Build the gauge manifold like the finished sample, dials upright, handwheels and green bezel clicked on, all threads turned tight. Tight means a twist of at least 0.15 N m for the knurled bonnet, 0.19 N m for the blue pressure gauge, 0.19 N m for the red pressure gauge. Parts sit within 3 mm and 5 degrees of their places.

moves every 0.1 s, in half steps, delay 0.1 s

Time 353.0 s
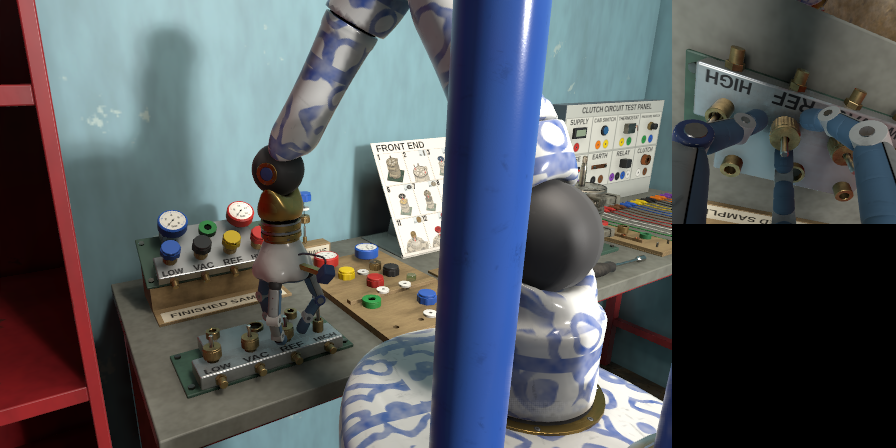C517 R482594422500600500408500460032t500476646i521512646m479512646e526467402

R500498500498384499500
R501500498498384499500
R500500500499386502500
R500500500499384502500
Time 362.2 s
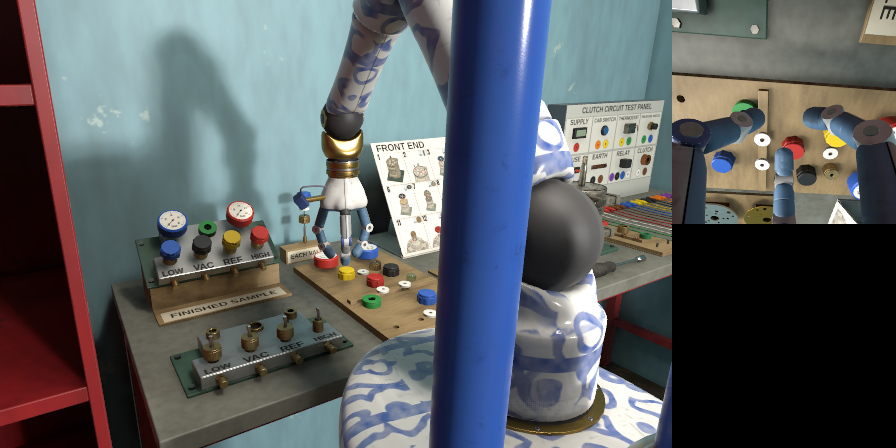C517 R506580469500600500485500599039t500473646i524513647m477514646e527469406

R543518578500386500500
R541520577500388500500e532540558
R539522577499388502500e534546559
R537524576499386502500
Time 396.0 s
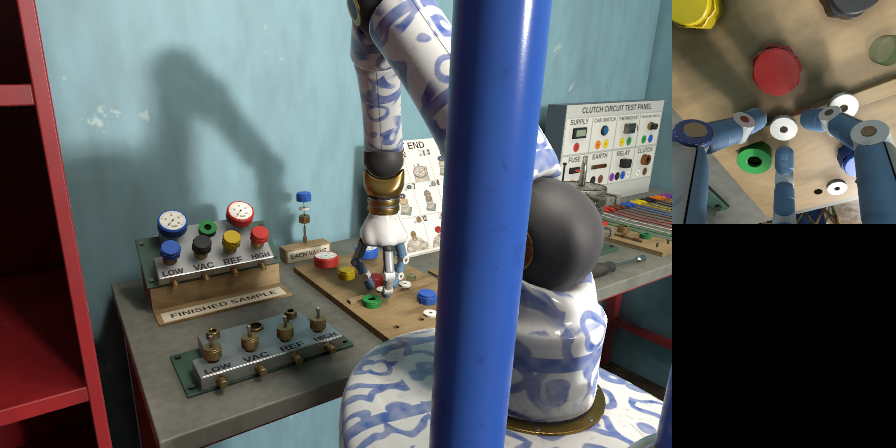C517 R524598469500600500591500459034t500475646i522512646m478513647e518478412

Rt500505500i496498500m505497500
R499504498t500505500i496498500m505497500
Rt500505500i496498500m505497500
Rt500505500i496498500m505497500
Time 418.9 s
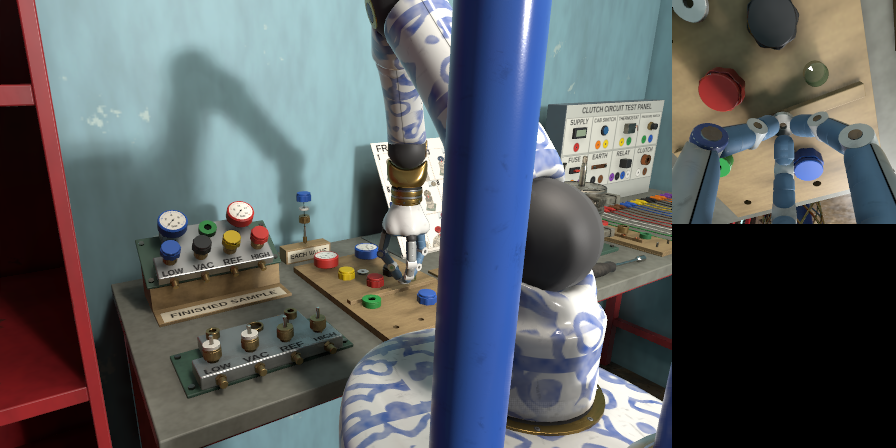C517 R535594475500600500591500460011t500486645i513507645m490506645e524478415

R436470437498498499500
R428470429i493496496
R428472429500498500500t500506497i492495496m509495495
R427474426500498500500
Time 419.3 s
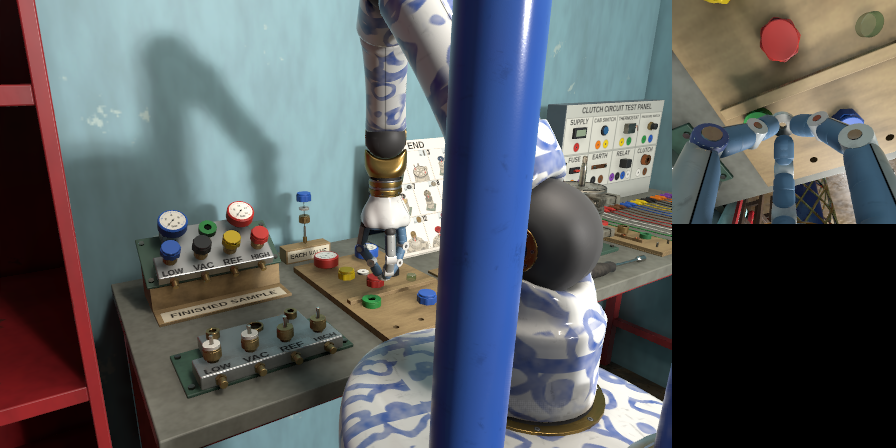C517 R522587463500600500592500461010t500486645i513507645m490506645e520470403

R427478426
R425480426498498499500
R425482426
R423484425499498502500
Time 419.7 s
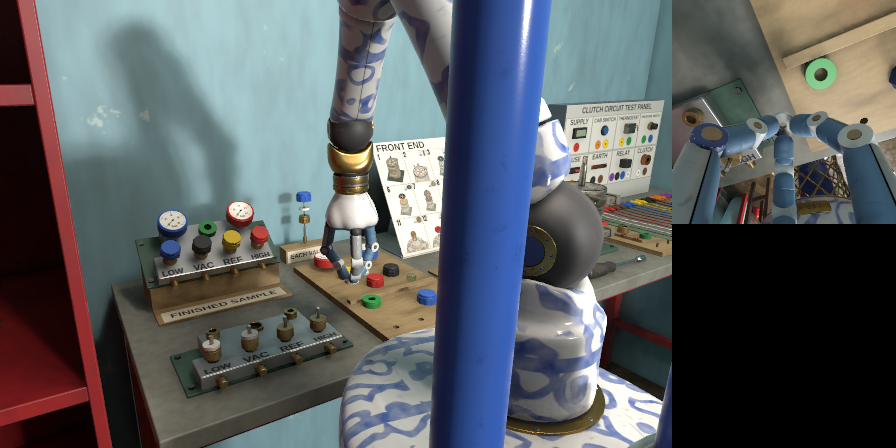C517 R506582446501600501592500462010t500486645i513507645m490506645e519464388

R425488426
R428492429499498502500
R433496434498498499500
R446500448498498499500
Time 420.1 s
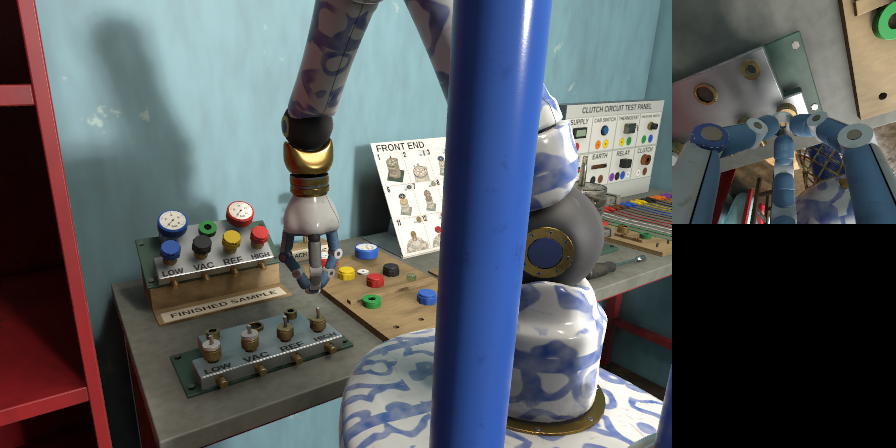C517 R490580430500600501593500463010t500486645i513507645m490506645e519462378

R459502460
R479502478
hold
hold
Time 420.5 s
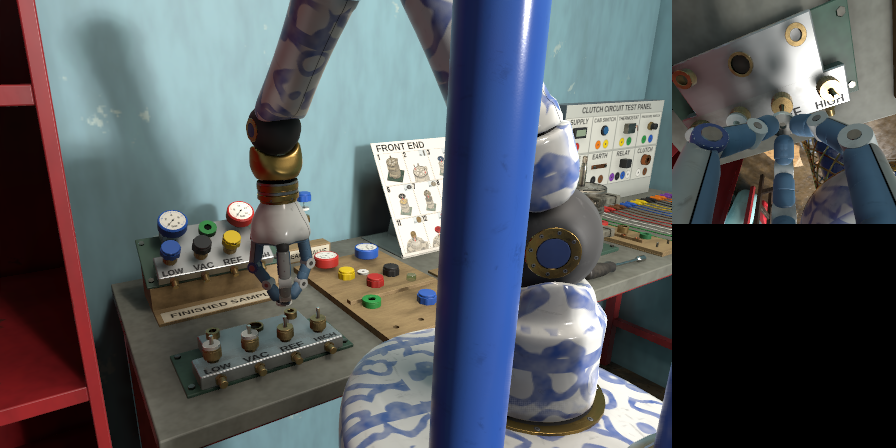C517 R481580421501600500593500464010t500486645i513507645m490506645e517462374

hold
R501508498
R503518497
R502520499
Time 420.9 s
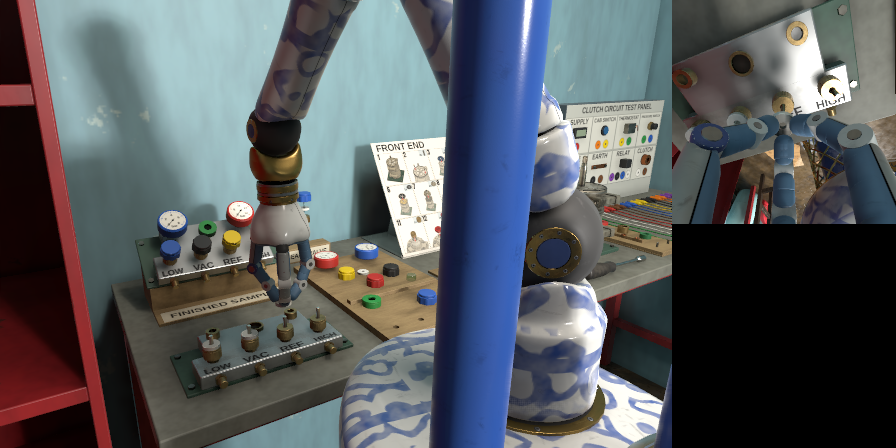C517 R481581421500600500593500464010t500486645i513507645m490506645e516462375

R500516500
R500512500
R500508500
R500506500
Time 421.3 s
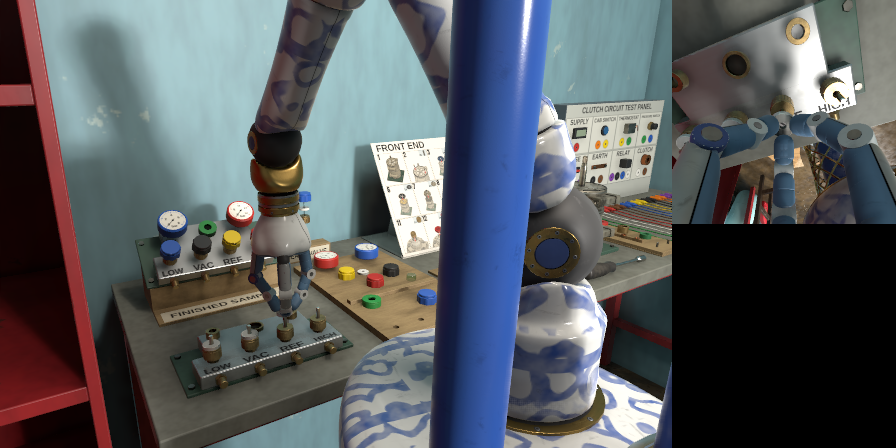C517 R481585421500600500593500464010t500486645i513507645m490506645e514464376

R500506500
hold
hold
hold
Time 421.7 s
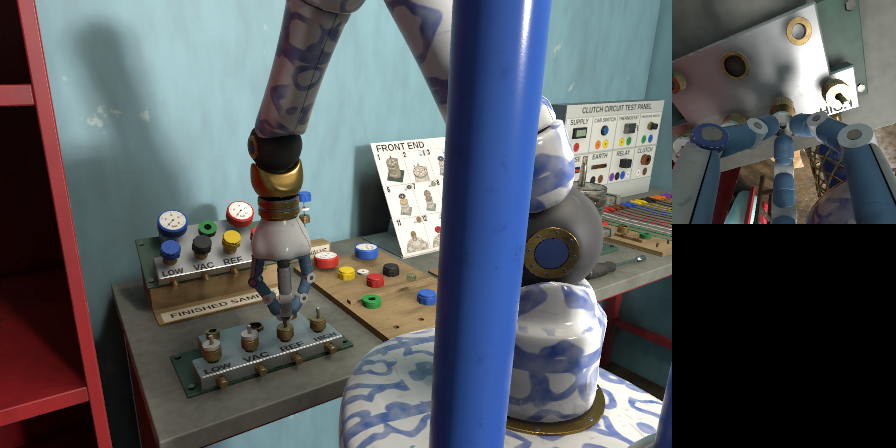C517 R481586421500600500593500464010t500486645i513507645m490506645e513464376

R500508500
R500516500
R500516500
R500512500
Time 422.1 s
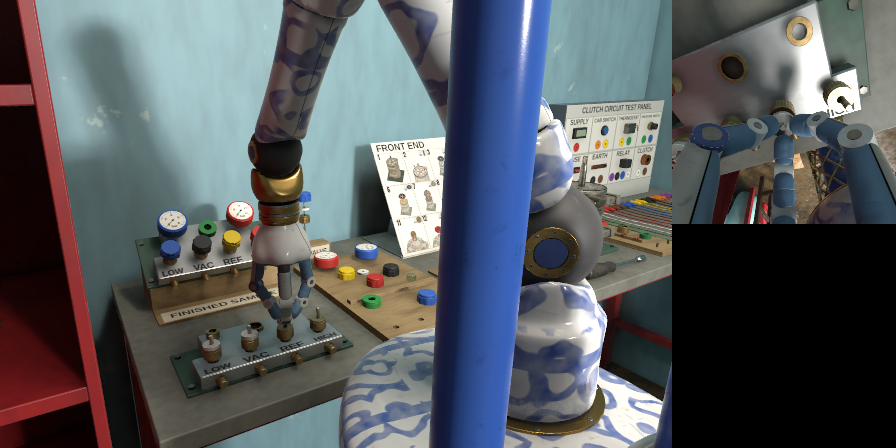C517 R481588421500600500593500464010t500486645i513507645m490506645e512465377

R502508501
hold
R500502500
hold
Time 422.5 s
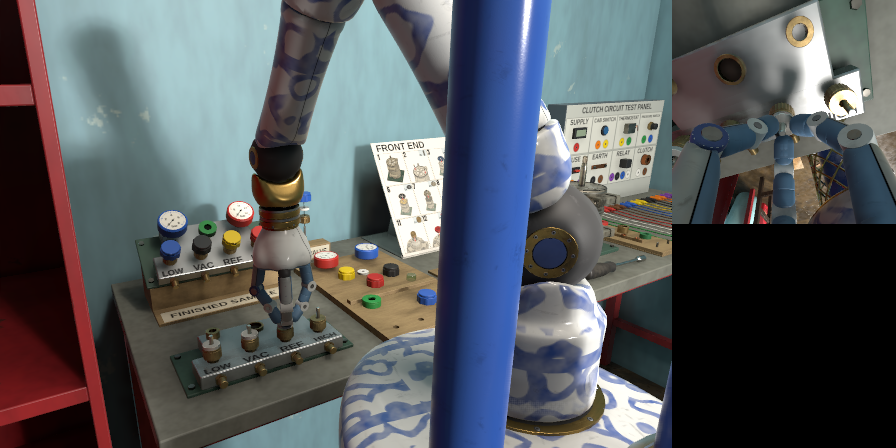C517 R481589421500600500593500464010t500486645i513507645m490506645e511465377

hold
Rt500505497i494497496m507496496
Rt500501499i497499498m502499498
Rt500494500i504503500m494503500
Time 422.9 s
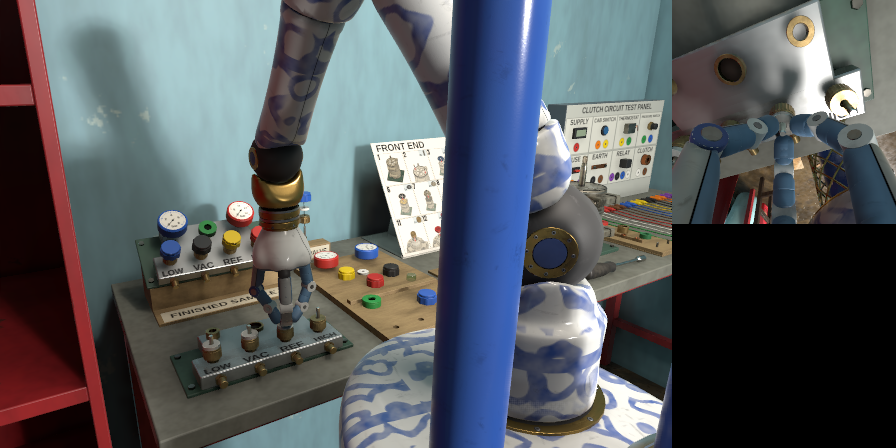C517 R481590421500600500593500464010t500486645i513507645m490506645e511466377

Rt500489501i509505501m489507501
Rt500489502i510506502m488507502
hold
Ri503502501
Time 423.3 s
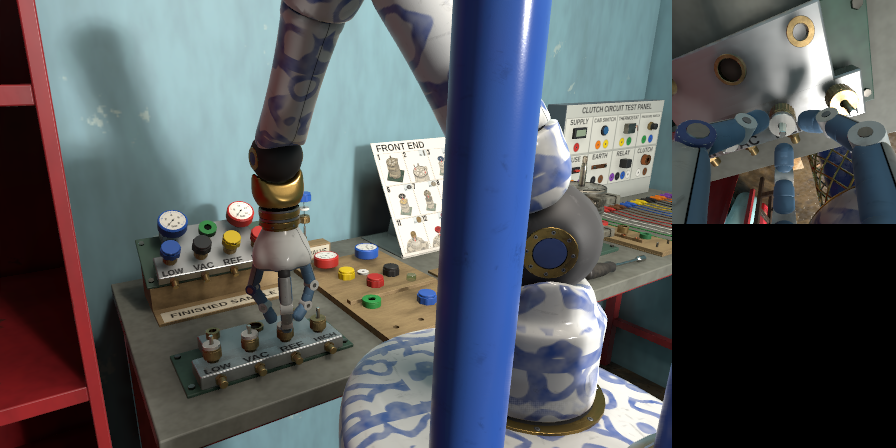C517 R481590421500600500593500464031t500476646i520512646m480511646e511466377

hold
R500496500
R500486500
R503476505
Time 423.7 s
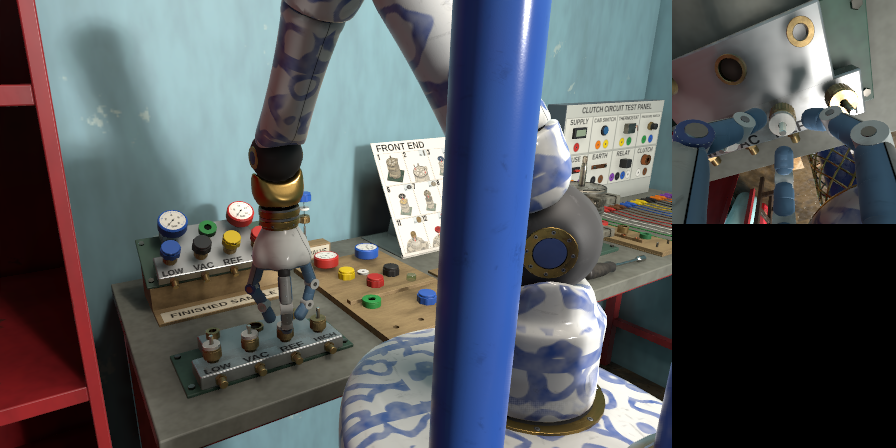C517 R481589421500600500593500464035t500474647i522513647m478513646e511465377

R514476526
R525482554500504500500
R536492580500506500500
R545496595500508500500
